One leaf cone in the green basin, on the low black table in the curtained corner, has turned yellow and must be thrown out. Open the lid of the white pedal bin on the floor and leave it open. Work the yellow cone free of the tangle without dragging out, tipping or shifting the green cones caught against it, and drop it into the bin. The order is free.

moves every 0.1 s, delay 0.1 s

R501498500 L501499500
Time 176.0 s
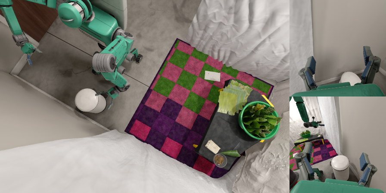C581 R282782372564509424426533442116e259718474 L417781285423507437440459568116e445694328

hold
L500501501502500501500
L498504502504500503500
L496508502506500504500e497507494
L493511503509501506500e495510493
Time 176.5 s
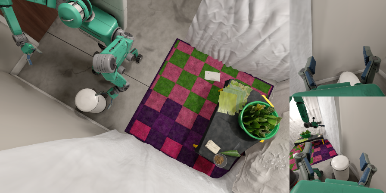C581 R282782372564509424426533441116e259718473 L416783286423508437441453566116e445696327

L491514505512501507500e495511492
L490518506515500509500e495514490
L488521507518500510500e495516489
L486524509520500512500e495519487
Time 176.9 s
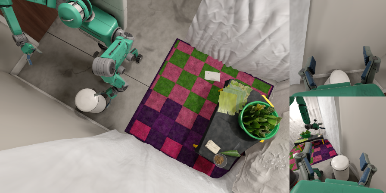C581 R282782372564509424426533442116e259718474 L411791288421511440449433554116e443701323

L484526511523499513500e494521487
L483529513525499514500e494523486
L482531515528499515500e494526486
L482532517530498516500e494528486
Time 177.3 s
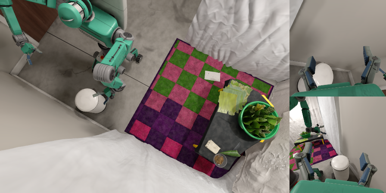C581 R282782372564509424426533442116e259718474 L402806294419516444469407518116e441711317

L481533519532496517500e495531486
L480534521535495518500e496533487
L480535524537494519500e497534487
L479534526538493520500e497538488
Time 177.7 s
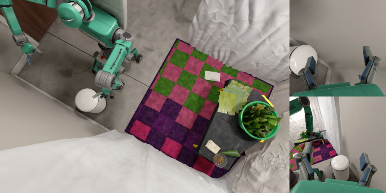C581 R282782372564509424426533442116e259718474 L393821303418522447498406466116e439726311

L480534527539492521500e496539489
L480533528541491521500e498540491
L481532529543489521500e500541493
L482531530544488521500e501542495
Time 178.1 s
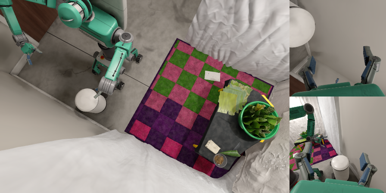C581 R282782372564509424426533442116e259718474 L383836315418527449532448421116e439743307

L483529529544487522500e503543496
L483527529544485522500e505544498
L485526528545483522500e507542499
L486524527545482522500e509542501
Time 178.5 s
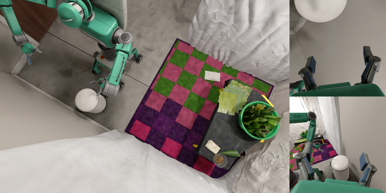C581 R282782372564509424426533442116e259718474 L376848327421533449558519421116e441763306

L487521525544480522500e510541503
L489522523544479521500e510540505
L490520521543478521500e511539507
L492519519542477521500e513538509
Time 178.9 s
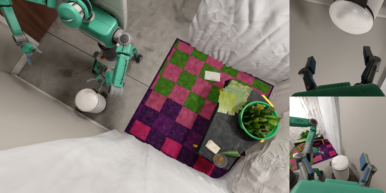C581 R282782372564509424426533442116e259718474 L371857336425540448562571466116e445781308

L495518516540476520500e514536510
L496518514538475520500e515535511
L498518512537475519500e516533512
L499517510535475518500e516530513
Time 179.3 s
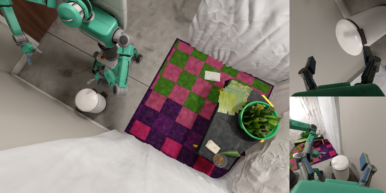C581 R282782372564509424426533441116e259718473 L369866342432551447532586540116e451796313

L501516508533474517500e516528513
L503516506531474516500e516526514
L504516504529474516500e516524514
L505515503527475515500
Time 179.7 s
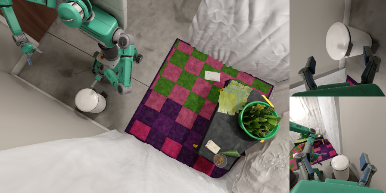C581 R282782372564509424426533441116e259718473 L369874345440559447489560579116e458808319

L507515502524476513500
L508514502522477512500
L508513502520478511500
L508512500517480509500
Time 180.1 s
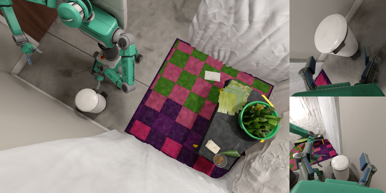C581 R282782372564509424426533441116e259718473 L372880345447567447453528583116e465816325

L508511500515482508500
L508510500513484507500
L507509500511486506500
L506507500509488505500
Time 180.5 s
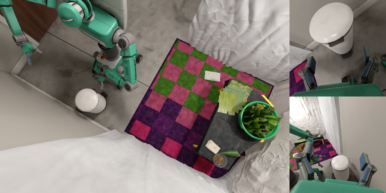C581 R282782372564509424426533441116e259718473 L375885345452571449434510575116e469820330

L506505500507490504500
L504503500505493503500
L503502500503496502500
L502500500501498501500
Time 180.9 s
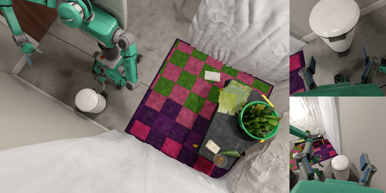C581 R282782372564509424426533441116e259718473 L377887345455573449426500567116e471822332

L501499500
hold
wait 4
L501497500
hold
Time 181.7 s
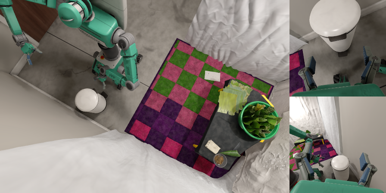C581 R282782372564509424426533441116e259718473 L377887345455573449425500567116e471822332

hold
hold
L496511496500500500460
L490523492500500500460
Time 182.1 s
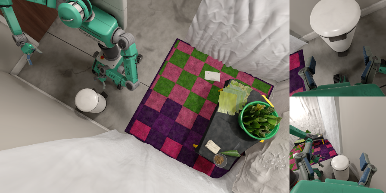C581 R282782372564509424426533441116e259718473 L376888344455573449425500567116e470822332

L488528490500500501460
L489527490
L489524490501500500460
L489520489501500500460
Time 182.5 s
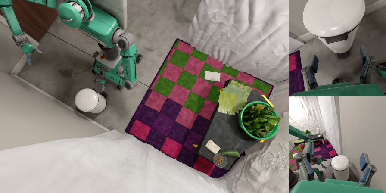C581 R282782372564509424426533442116e259718473 L372899340455573449425500566081e465825335

L489516489500500500460
L490512488500500500460
L490505490500501500460
L493498491500500500460
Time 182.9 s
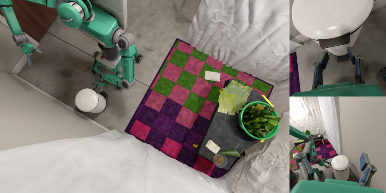C581 R282782372564509424426533442116e259718473 L367906335455573449425500566029e460825336

L496489495
L498480497
L499471498
L498464498500501501500
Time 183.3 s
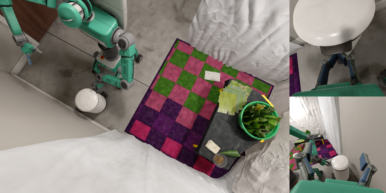C581 R282782372564509424426533441116e259718473 L365901333455573449425500566000e460823332

L496457495499500501500
L494453493499500501500e502486486
L491451490499500501500
L489451487499500501500
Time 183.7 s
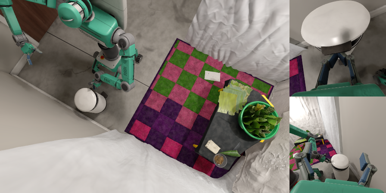C581 R282782372564509424426533441116e259718473 L363881330454572449426500567000e462816326

L486452484499500501500
L484455482499500501500
L481458479499500501500
L479460477499500501500
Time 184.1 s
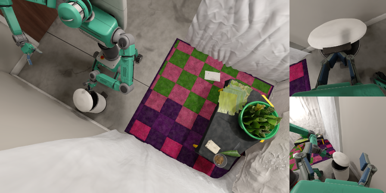C581 R282782372564509424426533441116e259718473 L357864324453571448426500567000e458807319

L477463474499500501500e485483491
L475466472499500501500
L473469470499500501500
L472472469498500501500
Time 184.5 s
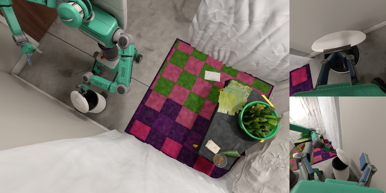C581 R282782372564509424426533441116e259718473 L346849312452570447426500567000e451799315

L472476468
L471480468499500502500
L472485469
L474489471499500501500e478493503
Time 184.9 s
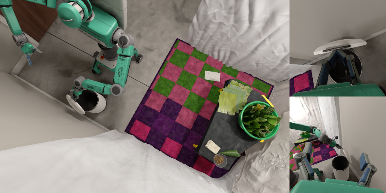C581 R282782372564509424426533442116e259718474 L334840298451569446425500567000e442793314

L477492474499500501500
L481495478
L484497481499500501500
L486498484
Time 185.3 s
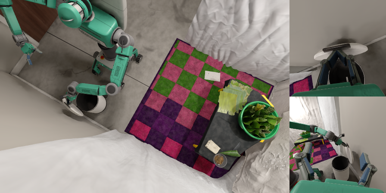C581 R282782372564509424426533442116e259718474 L323838286451568445425500567000e434790315

L492498490
hold
L501499500
hold
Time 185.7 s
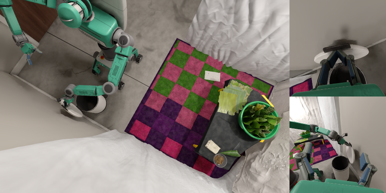C581 R282782372564509424426533441116e259718474 L321838284451568445425500567000e432789316

hold
hold
hold
hold
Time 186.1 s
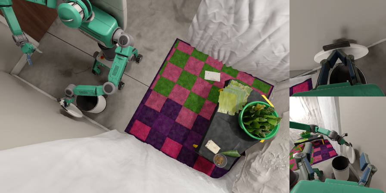C581 R282782372564509424426533441116e259718474 L320838284451568445425500567000e431789316

R511513495504502506500 L518493514500499500500
R521528490507504513500 L535488526500498500500
R527534488508505515500 L546486525501497500500
R526535489509505515500 L548486518502495499500
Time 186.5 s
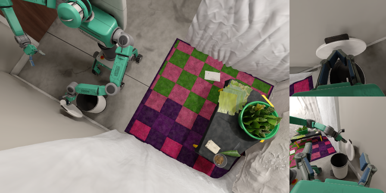C581 R287790369559521422420527446116e259718470 L330835291452568444424500565000e443790312

R524535489509505515500 L551485511502493498500
R523533489509505515500 L550485507502492498500e534498493
R517524493507503511500 L537489503502494499500e525499496
R510513497504502507500 L522493501501496499500e513499498
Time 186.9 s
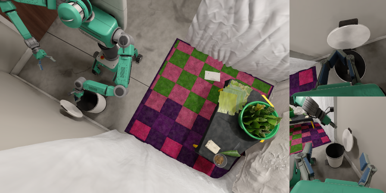C581 R297805364548542423412515454116e256725466 L350829295458570442419499558000e457789309

R506508498502502505500 L515495501500497499500
R507508498502502504500 L514495502500497499500
R507507497502501504500 L514495502501498499500
R509507498502500503500 L514495501501498499500
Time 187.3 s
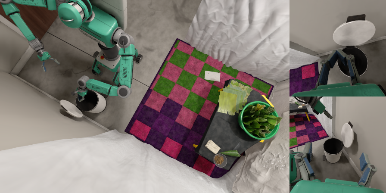C581 R300810363542548423410510457116e254734469 L357827296461571441416500554000e461788308

R513508498503499502500e493542509 L514495501501498500500
R510509498503501504500e493553516 L516494502501497500500
R509514497504503507500 L525492502501496499500
R511520493504505510500 L534490503501495499500
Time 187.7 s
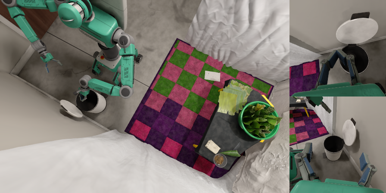C581 R303814362539554425410507458116e251753473 L363826297464572441414499551000e466786308

R517524490505504512500 L540488503501494499500
R521528489507504513500 L546487504502492499500
R523531489508505514500 L545487504502492499500e531495502
R524533489508505515500 L528492503
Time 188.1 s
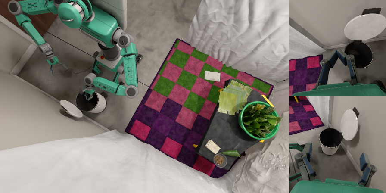C581 R311826358524566429407495463116e252765460 L381821299470574439410499543000e480783308

R521529490507505514500
R512516495504503508500
R505504500
hold
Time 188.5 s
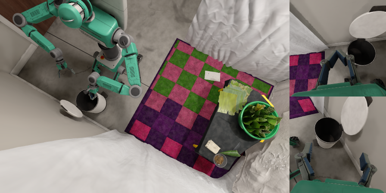C581 R318836354509574434407483468116e255771447 L385820299472574439409499541000e481783308

R500499501
hold
hold
R500498501
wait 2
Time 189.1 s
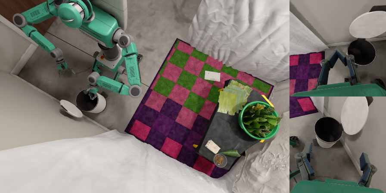C581 R318836354510574434407483468116e255771447 L385820299472574439409500541000e481783308

hold
B500502502
B500508507
R501498500 B500515512
L503499499 B500522518
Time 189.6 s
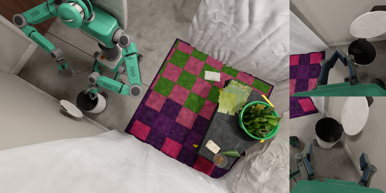C581 R321836352511574434408483466116e258771443 L390819298474574438408500539000e486783308

B500529525
B500536531
B500542536
B500547541
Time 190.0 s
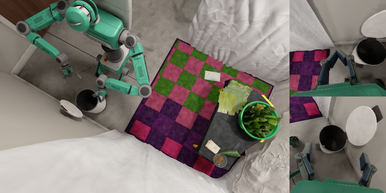C581 R342836336517574435411483458116e271771421 L416819289479574436405500531000e511783308

B500552546
B499557550
B498561553
R501498501500500501500 L501499501500500500500 B498565557
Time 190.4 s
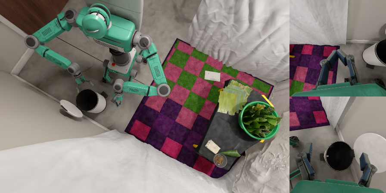C581 R373836318525574438417483447116e295771390 L452820281487574434402500518000e549783313

B498568560
L501499500 B498571562
B498572563
B500576564
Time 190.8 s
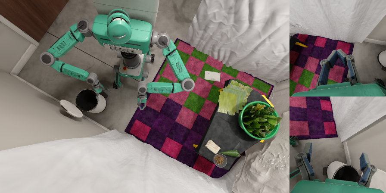C581 R419835302536574443428483433116e332770355 L503818280500574432400500500000e596783329

B502579561
B499576564
B497571563
L496499500 B496567561
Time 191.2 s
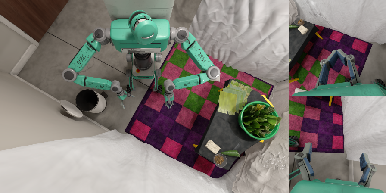C581 R483835291546575452444482419116e380770326 L570819286514574434402499479000e643783352

B497564559
B497562556
B497559553
B498556549
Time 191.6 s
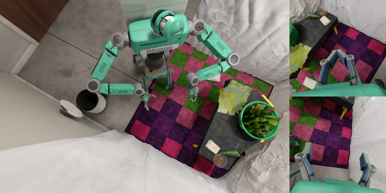C581 R523836291553574459457483411116e421770311 L610819300523574437406500465000e677783378

B499551545
B501548543
B502541533
B503534526
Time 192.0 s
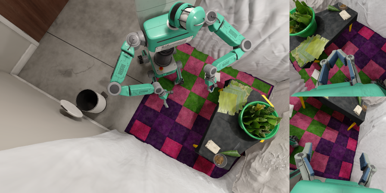C581 R560836298558575467469483407116e452771304 L645819317531574441412500453000e698784401

B502527521
B501520516
B500513510
B500505505
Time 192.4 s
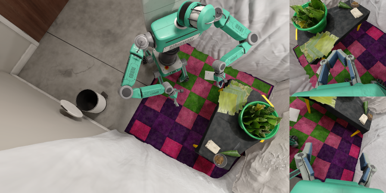C581 R578836302560574470475482405116e468771302 L662819327535574443415500447000e708784412

B504499504
B512496509
B522494517
B532493525
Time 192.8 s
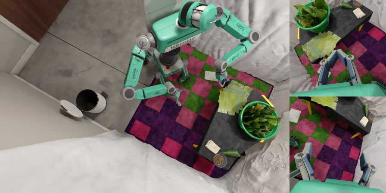C581 R580835299561574472477482404116e473771294 L664818326537574443416500445000e709784412

B541492531
B548490538
B554489543
B560488547
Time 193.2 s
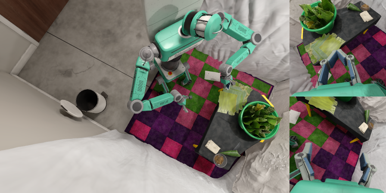C581 R598835283563574478487482402116e493771265 L678819318542574448422500437000e715784409

B565487550
B567487552
B568487552
B567488551
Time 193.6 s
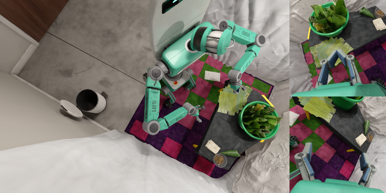C581 R629836260566574489503482402116e525771229 L702819308550574455434500425000e722784405

B565488550
B561489547
B558491542
B550490538
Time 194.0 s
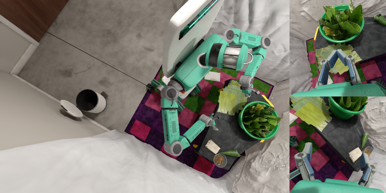C581 R656836247566575497516483403116e558771200 L723820304555574462444499417000e730784401

B541490532
B532492525
B523495518
B513497511
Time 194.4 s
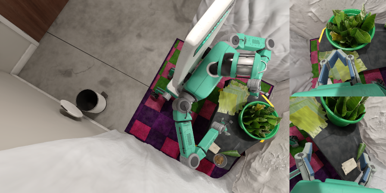C581 R675836239567575504525483405116e578771185 L736819302559574468452500412000e735784399

hold
hold
hold
hold
